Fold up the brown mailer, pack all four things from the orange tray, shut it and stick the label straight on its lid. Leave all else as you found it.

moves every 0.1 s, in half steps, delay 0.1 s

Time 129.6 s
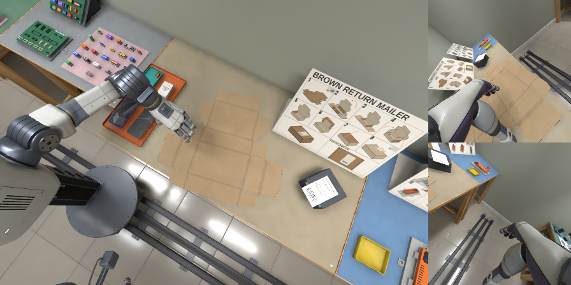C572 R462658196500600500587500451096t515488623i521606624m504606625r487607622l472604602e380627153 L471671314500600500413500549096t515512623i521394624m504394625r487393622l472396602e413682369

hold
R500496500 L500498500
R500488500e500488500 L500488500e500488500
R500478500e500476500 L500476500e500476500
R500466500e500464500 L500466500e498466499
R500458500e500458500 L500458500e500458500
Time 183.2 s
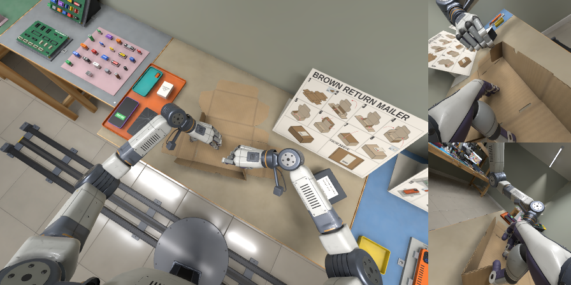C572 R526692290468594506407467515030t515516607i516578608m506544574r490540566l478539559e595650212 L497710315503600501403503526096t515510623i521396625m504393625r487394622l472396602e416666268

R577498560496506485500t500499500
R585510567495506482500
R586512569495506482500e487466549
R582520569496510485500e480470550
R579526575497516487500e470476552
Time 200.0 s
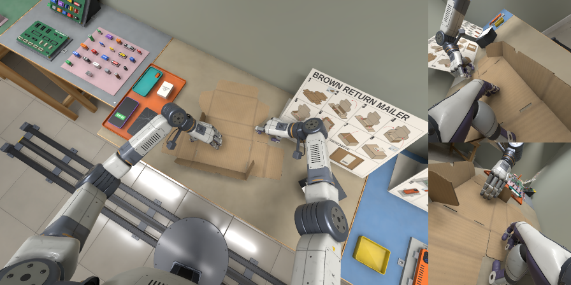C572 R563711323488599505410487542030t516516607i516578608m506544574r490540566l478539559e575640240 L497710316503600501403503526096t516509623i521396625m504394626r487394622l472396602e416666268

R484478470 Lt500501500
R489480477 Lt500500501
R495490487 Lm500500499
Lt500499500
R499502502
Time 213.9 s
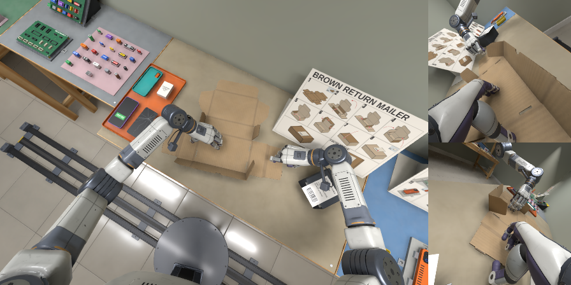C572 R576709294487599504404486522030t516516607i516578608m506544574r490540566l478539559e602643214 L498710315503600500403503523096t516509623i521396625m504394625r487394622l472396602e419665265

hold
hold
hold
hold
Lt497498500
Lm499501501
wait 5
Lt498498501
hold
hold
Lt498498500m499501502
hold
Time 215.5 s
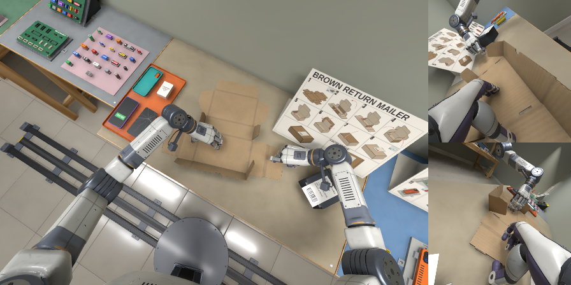C572 R576709294487599503404486522030t516516607i516578608m506544574r490540566l478539559e602643214 L498710315503600500403502523096t515508623i521396625m504394625r487394622l472396602e419665265

hold
Lt498498500
hold
hold
hold
Lm499501501
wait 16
Lt499498500
hold
Lt499498501
R500510504
R497522505
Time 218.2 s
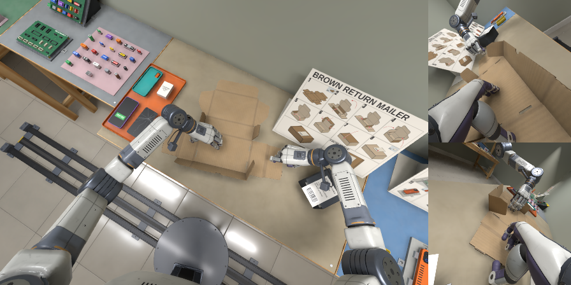C572 R576709294487599503404486522030t516516607i516578608m506544574r490540566l478539559e602643214 L498710315503600500403503523096t516508623i521396625m504393625r487394622l472396602e419665265

R496530504
R495530506
R495520506 Lm498501501
R493510505
R488510505t499500500
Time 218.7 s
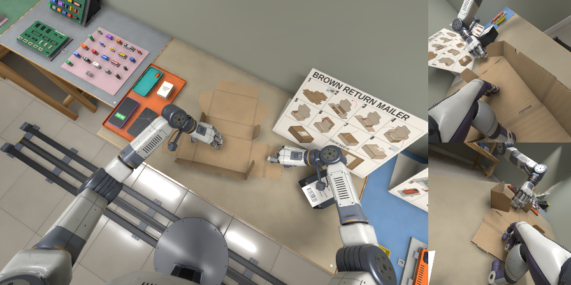C572 R575714295487599504404486523031t517516607i516578608m506544574r490540566l478539559e600646215 L498710315503600501403502523096t515508623i521396625m504394625r487394622l472396602e419665265

R486510506
hold
R493510505
hold
Lm499501502
hold
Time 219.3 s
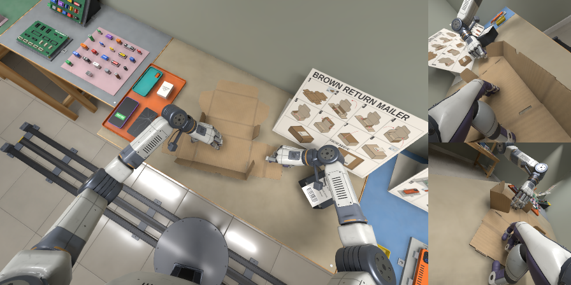C572 R573714295488599504403487523031t516515607i516578608m506544574r490540566l478539559e600646215 L498710315503600501403502523096t515508623i521396625m504394625r487394622l472396602e419665265

Rt500501500 Lt500498500
hold
hold
Lm499501501
hold
Rt499501500
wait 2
R498500504 Lt500498501
R498490504
R497478505 Lm500501501
R496470504t500501499
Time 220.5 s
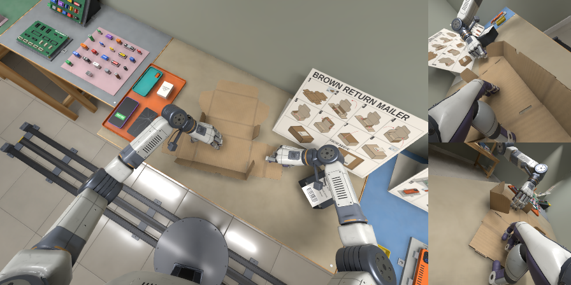C572 R573713295487599503403487522030t515516607i516578608m506544574r490540566l478539559e600646215 L498710315503600500403502523096t516508623i521396625m504394625r487394622l472396602e419665265

R493466505e513480497
R490464506
R486462506498500499500
R483462507499500497500 Lm498501501
R478462509498500495500
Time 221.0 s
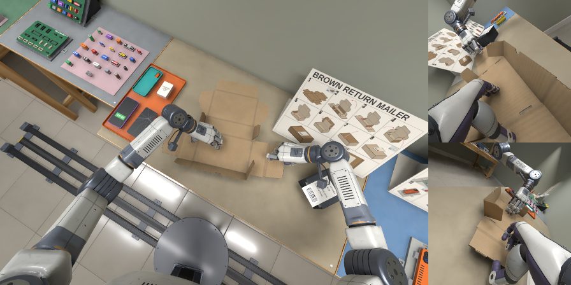C572 R571704295487599503403487522030t516516607i516578608m506544574r490540566l478539559e603641214 L498710315503600501403502523096t516508623i521396625m505394625r487394622l472396602e419665265

R475462510497500492500 Lm498501502
R472460511496500489500
R468460511496500489500
R460464514496500489500t500500499
R454466515496500489500
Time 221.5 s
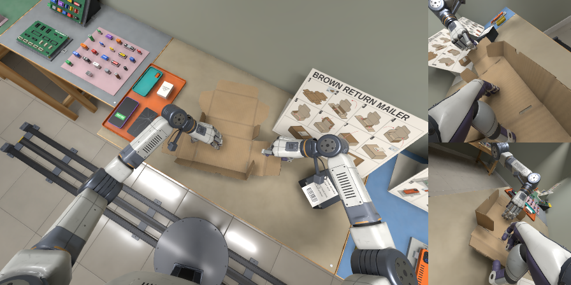C572 R564693297495600502403495523030t516516607i516578608m506544574r490540566l478539559e605637216 L498710315503600500403503523096t516508623i521396625m504394625r487394622l472396602e419665265

R448468515496500489500
R443472516496500489500t500499500e489484535
R439478519497500487500
R439486519497500487500
R440494517496500489500 Lt499498500
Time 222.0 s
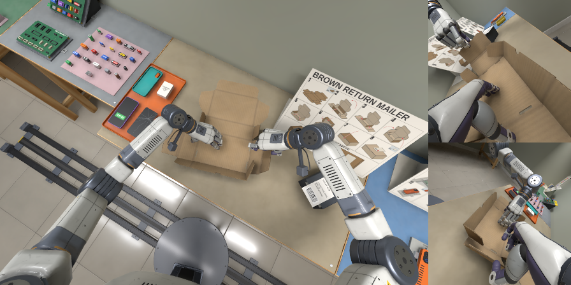C572 R551684300506600499403506523031t516515607i516578608m506544574r490540566l478539559e602633224 L498710315503600501403503523096t516508623i521396625m504394626r487394622l472396602e419665265

R447496516496500489500
R469484509498502495500 Lt499497501
R489468504500506500500 Lt499498501m498501501
R504470493502516505500 Lt499497501
R504486487503526508500 Lt499499500
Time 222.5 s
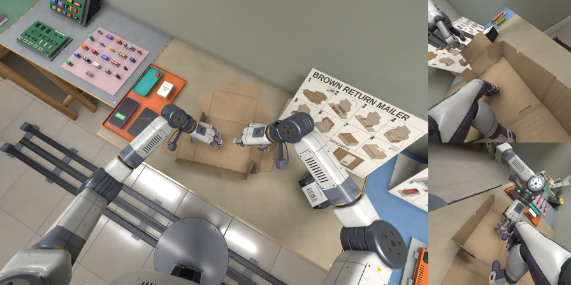C572 R540678302513599497404513525031t516515607i516578608m506544574r490540566l478539559e598632231 L498710315503600500403503523096t516508624i521396625m504393626r487394622l472396602e419665265

R506496483503532508500
R506498483503536508500 Lt499498500
R504498482505536509500 Lt499499500
R503498481505534509500
R504498482503534508500 Lm499501501
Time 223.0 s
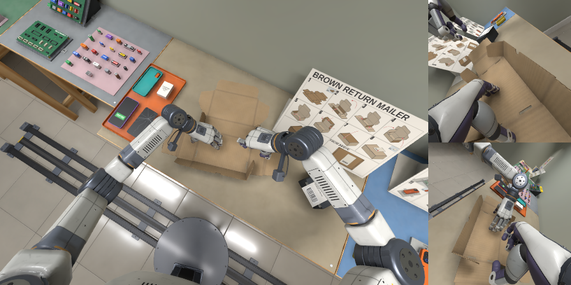C572 R541675297505600498414505551031t516515607i516578608m506544574r490540566l478539559e605632220 L498710315503600500403503523096t516508623i521396625m504393625r487394622l472396602e419665265

R503498484503532508500e520492463
R502500492502520505500
hold
hold
hold
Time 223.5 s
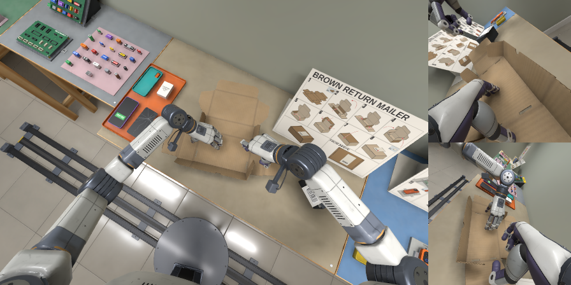C572 R541674293500600500427500568031t516515607i516578608m506544574r490540566l478539559e609631213 L498710315503600500403502523096t516508623i521396625m504393625r487394622l472396602e419665265

hold
R503502504
hold
hold
Lt500499500
hold
hold
Lt500498500m498501501
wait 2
Lt500498501
hold
Lt499499501m498502502
hold
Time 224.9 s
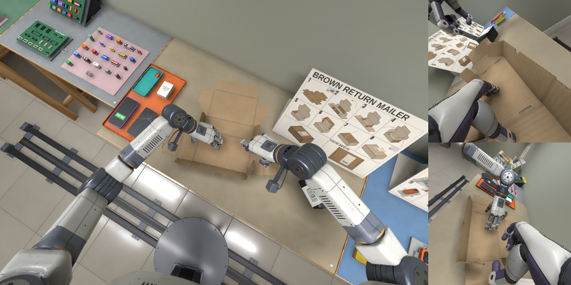C572 R541674293500600500427500568031t516515607i516578608m506544574r490540566l478539559e609631213 L498710315502600501403502523096t516508624i521396625m504393625r487394622l472396602e419665265

hold
hold
Lt499500499
hold
Lt500499499
Lt500498500m499501501
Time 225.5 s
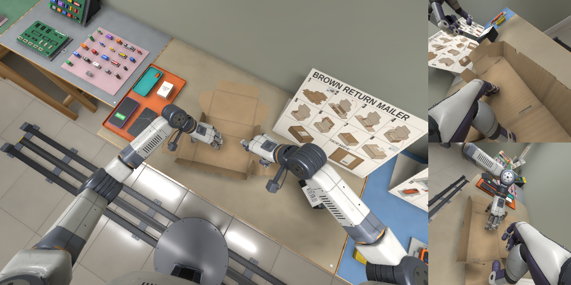C572 R541674293500600500427500568031t516515607i516578608m506544574r490540566l478539559e609631213 L498710315503600500403503523096t516509623i521396625m504394625r487394622l472396602e419665265

hold
hold
hold
hold
hold
hold
hold
hold
Lt499498501
Lm498501502
hold
hold
hold
hold
hold
hold
hold
hold
hold
hold
Lm499501501
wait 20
Lm498501500
hold
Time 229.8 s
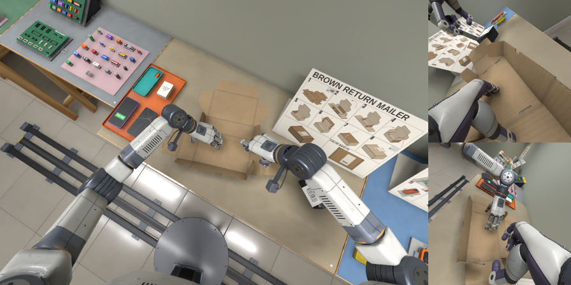C572 R541674293500600500427500568031t516515607i516578608m506544574r490540566l478539559e609631213 L498710315503600500403503523096t516508623i521396625m504394625r487394622l472396602e419665265

Lt500498500
hold
Lm498501502
hold
Rt501499504i500503505m500500504r500499501
Rt503492512i501511514m499503521r500498512l501498505 Lt500499500
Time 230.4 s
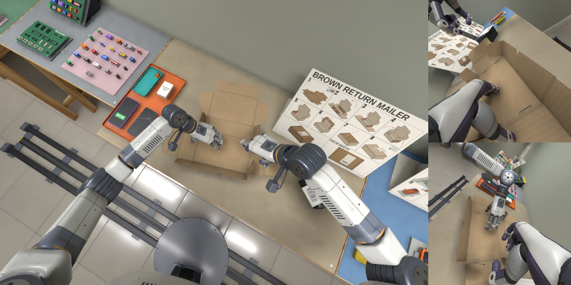C572 R541674293500600500427500568031t516515607i516579608m506544574r490540566l478539559e609631213 L498710315502600500403502523096t516508623i521396625m504393625r487394622l472396602e419665265

Rt500483516i502521516m498525542r498508537l501500526
Rt497477511i504522509m498548543r497540552l497524545 Lm499502502
Rt499483504i505512502m499556526r495564539l492559537
Rt499490499i503504499m500532509r498548517l493561514
Rm500518500r501524501l497536497
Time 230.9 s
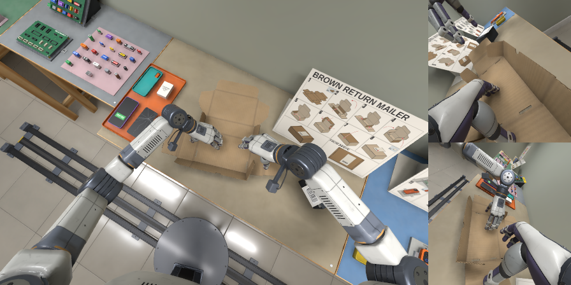C572 R541674293500600500427500568095t516490624i520605624m504596626r486589624l473580609e609631213 L498710315503600500403503523096t516509623i521396625m504393625r487394622l472396602e419665265

Rr502512498l500511495
Rl500505497
Lt500498501
Rl500501500
Rl500500501
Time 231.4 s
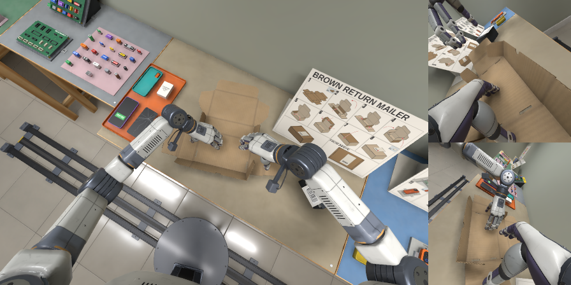C572 R541674293500600500427500568096t515488623i521601626m504606625r488607622l472604602e609631213 L498710315503600500403503523096t516509623i521396625m504394625r487394622l472396602e419665265

Rl500501500 Lm498502502
hold
R500504504
R493510496500512500500
R483520489500526500500
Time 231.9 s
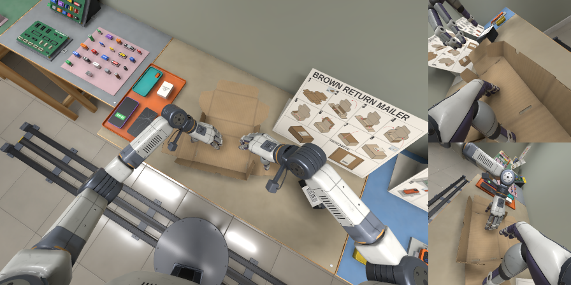C572 R541675293500600500427500569096t515488623i521601626m504606625r488607622l472605602e609631213 L498710315503600500403503523096t516508623i521396625m504394625r487394622l472396602e419665265

R477524484500534500500
R475524483498536499500
R475524483498536499500
R474524485500536500500
R474534485500536500500
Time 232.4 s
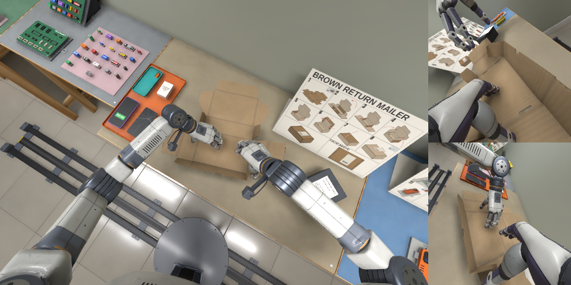C572 R534680288500600500452500588096t515488623i521601626m504606625r488607622l472605602e608635211 L498710315503600500403503523096t516508623i521396625m504394626r487394622l472396602e419665265

R476548486500534500500
R484568492500524500500
R494580499
R502582510496502500500 Lm499502501
R505572521492500498500
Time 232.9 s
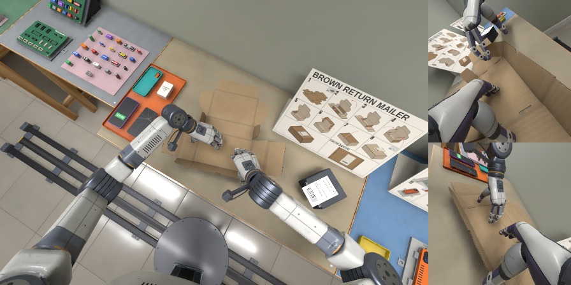C572 R530695285500600500471500596096t515488623i521601626m504606625r488607622l472605602e602646210 L498710315503600500403503523096t516508623i521396625m504394626r487394622l472396602e419665265

R508546538487500496500e481504535
R510524552481500493500 Lt499499500
R511512555477500493500
R511518546473500491500t498505502
R507528530471500490500t498509503 Lt500499500
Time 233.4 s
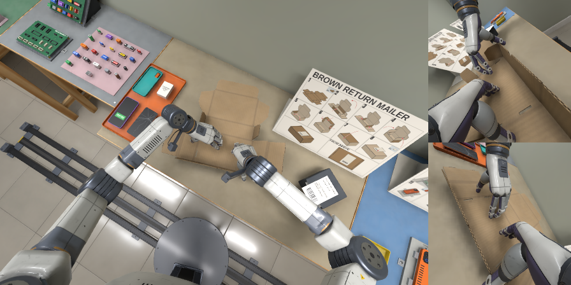C572 R532703293505599484471517594096t516480620i521601626m504606625r488607622l472605602e597647219 L498710315503600501403502523096t515508623i521396625m503393625r487394622l472396602e419665265

R505538516470500492500t498512504
R504534506480500495500t499515506
Rt499517506
R505524503t499519506
Rt498518506 Lt502499501
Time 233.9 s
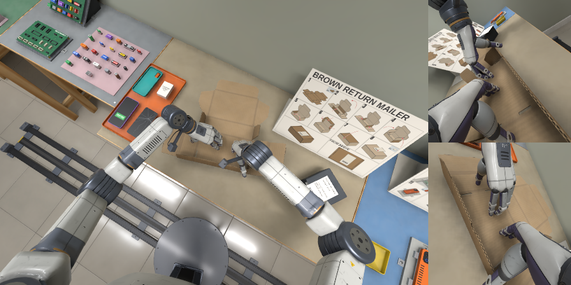C572 R532706296510595470473531591096t516481621i521601626m504606624r488607622l472605602e591647228 L498710315503600501403503523096t514508623i521396625m503393625r487394622l472396602e419665265

Rt498518505 Lm501502502
Rt497519506m500501502
Rt497520506
Rt497523506 Lt502499500m501502501
Rt497525507 Lt503499500
Rt497524506
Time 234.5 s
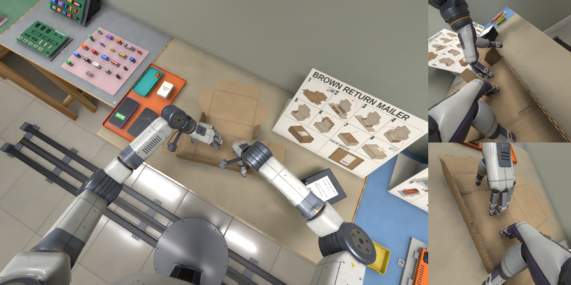C572 R532705295510595471473531591096t516483621i521601626m504607625r488607622l472605602e591647228 L498710315503600501403503523096t515508623i521396625m503393625r487394622l472396602e419665265

Rt497525506 Lm502502501
Rt497526506 Lt503498501
Rt497527506m500499501
Rt497527506 Lt503499500
Rt497527505 L497516501t501487503i500508501m501510501r500508500l500506503
Rm500498501 L495486497497500505500t500484501i500512500m501513500r500511500l501509505
Rt497527505 L492454494498496504500i500509500r500511500
Rm500495502 L487432494498486495500i500505498m500511499r500511500l500506503
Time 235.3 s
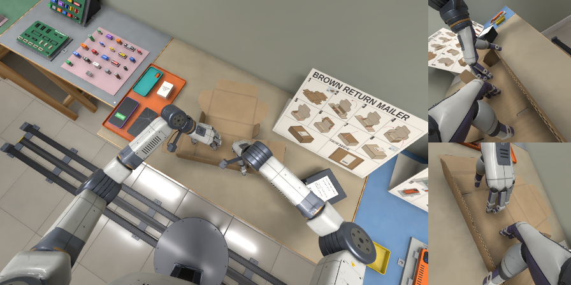C572 R532705296510595471473531591096t515489623i521601626m504610625r488607622l472605602e591647228 L497707314501600501402501522075t515495625i521407627m504404625r487403622l472403606e418665264

L480430490498476486500m500505500r500510500l500508503
Rt498521504m500493502 L474438489497472483500i500504500m500505500r500504500l500505502
L474446489498470481500i500501500m500501500r500502500l500504501
Rt498520504m500492503 L477454488498468481500t501484499i500509500m500505500
Rt499521504m500491502 L477462484499468479500t500499500i500501500m500501500
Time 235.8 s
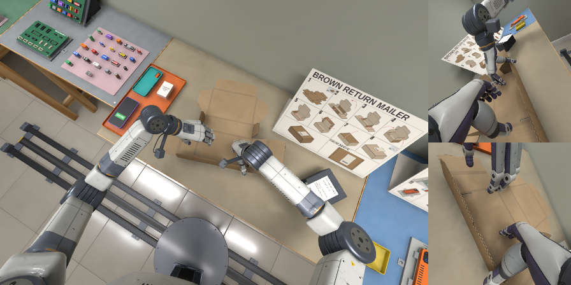C572 R532705296510595471473531591096t514488623i521601626m504610625r488607622l472605602e591646228 L491690310514599502401514499065t515491624i521412625m504412625r487413622l472411609e407667259

Rm500490502 L478472478502470479500t500504500i500501500m500502500
Rm500490502 L479484474504472478500
Rm500492502 L481494471504472478500
L482502469504472478500
Rt499520504 L483506467505472476500
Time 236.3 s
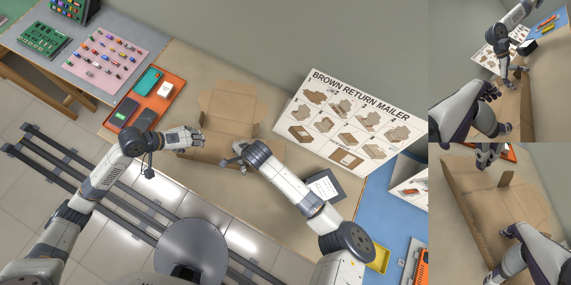C572 R532705296510595470473531591096t514489623i521602626m504605626r488607622l472605602e591646228 L486683302532594511410534474062t515491624i521414625m504414625r487413622l472412609e395674242

Rt500520504 L482516469506474479500
Rm500496501 L486542478505482485500
Rm500497501 L494566490503488490500e499512430
L498572508e505508462
Rm500498501 L501558525
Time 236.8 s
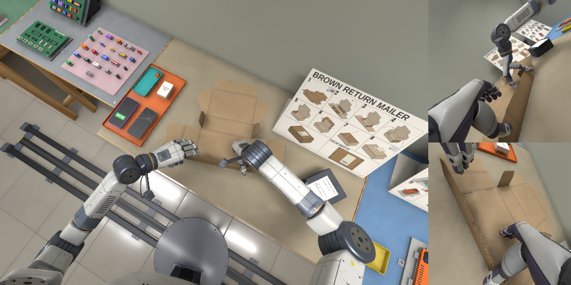C572 R532705296510595470473532591096t515489623i521602625m504604626r488607622l472605602e591646228 L482692295543587522422549461063t515492624i521414625m504414625r487413622l472412609e390678218

L504536542500506500500
Rt500520504m500499501 L510516552500516500500
L522506551499526502500
Rm500500501 L534504544497534501500
L545504531497536501500t499499500
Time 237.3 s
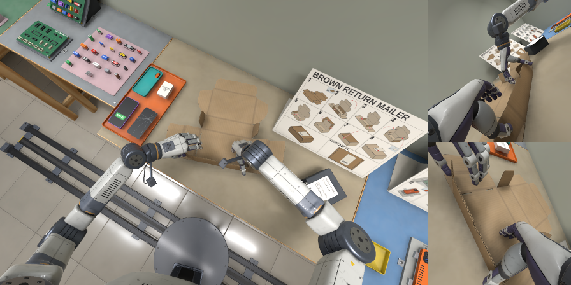C572 R532705296510595470473532591096t515489623i521602625m504604626r488607622l472605602e591646228 L485697304546588516417548472064t516494624i521414625m504414625r487413622l472412609e391677228

Rt500519504 L552502517500536500500
Rm500501500 L555502502500536500500t499497500
Rm500502500 L552504490498534499500t500496500
L548504479498530499500t501493500
Rm501502501 L546506469498528499500t503489501
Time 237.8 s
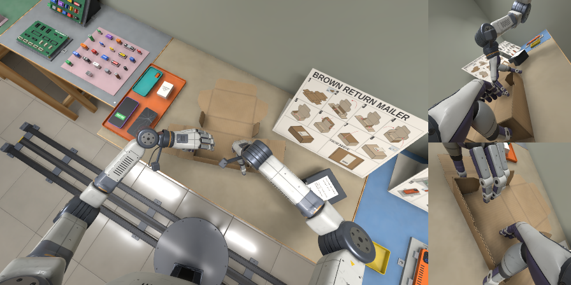C572 R532705296510595470473532591096t515491624i521602625m503605625r488607622l472605602e591646228 L496697305548588501412548499072t511501624i521414625m504414625r487413622l472412609e400674245

R500524500493498501500t500517503m502502501 L541508462498522499500t505487501
Rt500516503m502503501 L523496471498512499500t505491500
Rm502503501 L506476492t504494500
Rt499512503m502503501 L498456513498498499500t505495500
L494444521t505497500
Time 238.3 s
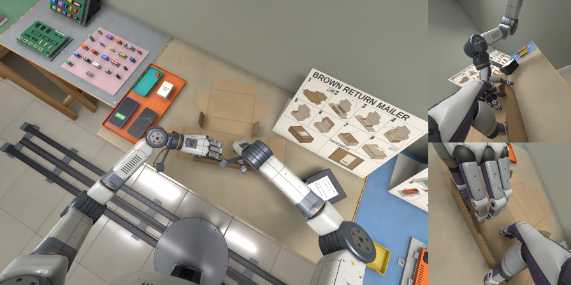C572 R533706296510595471473531591095t515493624i521602625m503605625r488607622l472605602e591646228 L503694298548587494413549511059t514488624i521414625m504414625r487413622l472412609e405674248

Rt500512503m502504501 L493452523500496500500t503499500
Rt500512503 L494474517t500503500
R500524500t500512503 L497496510t498505500
Rm502504500 Lt498505500
Rt500512503m502505500
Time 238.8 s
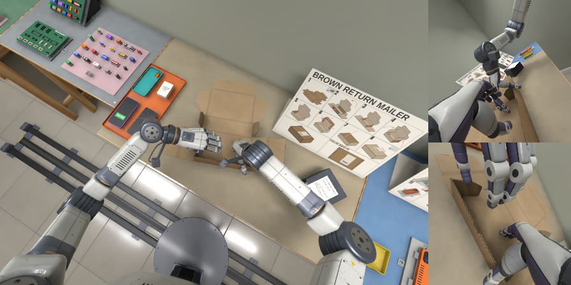C572 R533705296510595471473531591096t515490624i521602625m504605626r488607622l472605602e591646228 L502685300548587496413549509061t516490624i521414625m504414625r487413622l472412609e403672251

hold
Rt500512503
Rt500511503m502506500 L502506510
L503508513
Rt500510503
hold
Rm502507500
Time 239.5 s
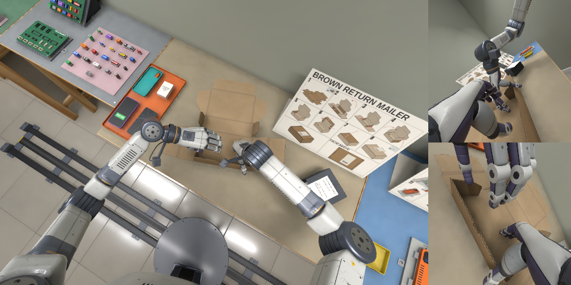C572 R533705296510595471473531591096t515489623i521602625m504605626r488607622l472605602e591646228 L502686301548587496413549509063t516492624i521414625m504414625r487413622l472412609e404672252

hold
Rt500509502m502508499 Lt499497500i500502500m500502500r500502500l500502500
R499504497t500508502 L498496513498500504500t499487500i500512500m500512500r500511500l500512500
R498478495 L496488522499502506500r500512500l500512500
R497454496495494502500t500504501m502506499 L492490534501504512500t500489500i500512500m500512500r500512499l500511500
R496440498499490502500t500500499m499498500 L489498539503504517500i500503500m500501500r500506499l500504500
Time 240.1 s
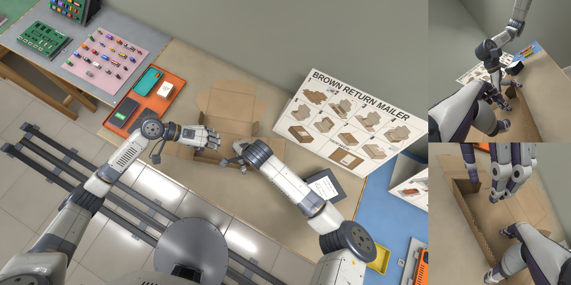C572 R532704296510594469473533591096t515496625i521602625m506611625r488607622l472605602e591646228 L502685303546588495412547509043t515482624i521424626m504424625r487423622l472422609e404670254

R496452500503482504500t500495499m498495501 L489504541504506520500t500502500i500502500m500501500r500502500
R495472506506472505500t500492498m498495501 L489508544504506520500t501496499i500505499m500502499r500501500l500501500
R496486512510466507500t500492498m499497500 L488510547504506520500t502482496i500512498m500507499
R496490513510466507500e511488496 L488510547504504520500t500499500i500501500m499500500
R495488511510466507500e510486498 L486508547504504520500t499504501m500500501r500501500
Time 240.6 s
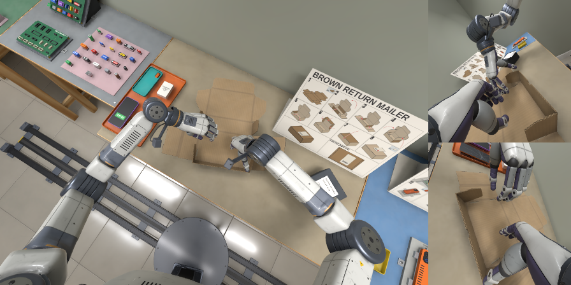C572 R531694297512596475455528585096t515490624i521602625m504607625r488607622l472605602e594642229 L498686315531595496406531515025t516472623i521434625m504430624r487429621l472427609e408663265

R495488511510466507500 L487508545504506520500m500499501
R495490511512466508500 L489508544504506520500
R492494512512466508500 L490510547504506520500
R489500508509466509500 L488510547504506520500
R484506505508466511500 L489510546505506518500
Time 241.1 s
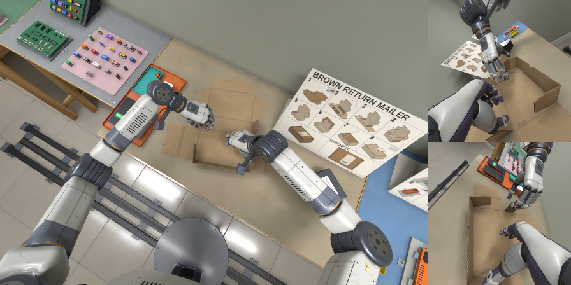C572 R530691301511599489429516568096t515488623i521602625m504607625r488607622l472605602e596640228 L495688327513599498403514521030t515476624i521431625m504430625r487430621l472427609e415654274

R479512503508466511500 L489510544505504518500
R475516501506466510500 L489508544504504520500
R473518500505466512500 L490506533504504515500
R473520500507466512500
R480516499505476509500
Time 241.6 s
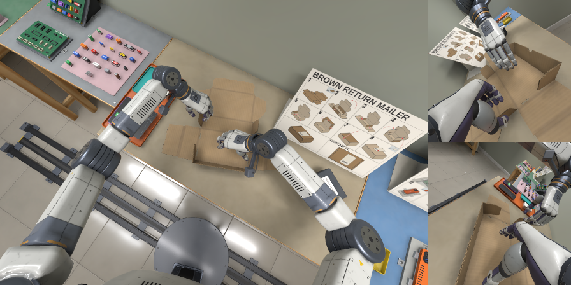C572 R524694302504600498410505543096t515488623i521602625m504607625r488607622l472605602e593642229 L491690338497600500403497526030t515476624i521431625m504430625r487430621l472427609e424644282

R491506500503490504500
hold
hold
hold
hold
hold
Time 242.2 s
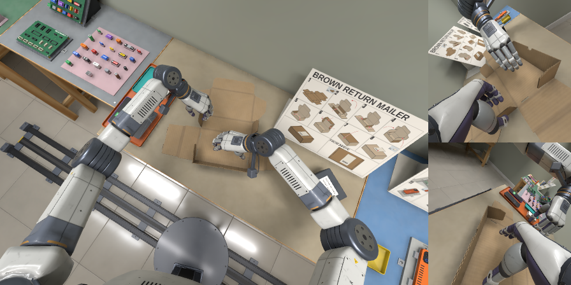C572 R521696302500600500406500533096t515488623i521602625m504607625r488607622l472605602e591644230 L491691338497600501403496526030t515476624i521431625m504430625r487430621l472427609e424644282

R499500497 L500498496
R500498496 L500496496
hold
hold
L500500500
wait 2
Re487524494
